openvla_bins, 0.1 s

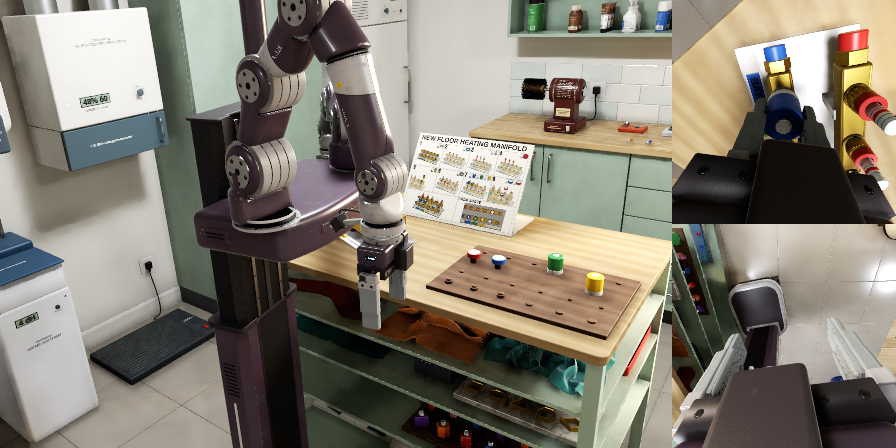R 81 135 975, 6 93 37, -48 35 -81, 94. L -14 -119 2042, 5 90 44, 99 -10 10, 39. Base. Camera 759, -6 -93 -37

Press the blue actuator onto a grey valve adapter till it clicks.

128 128 128 128 128 128 255 128 130 128 128 128 128 78 128 128 128
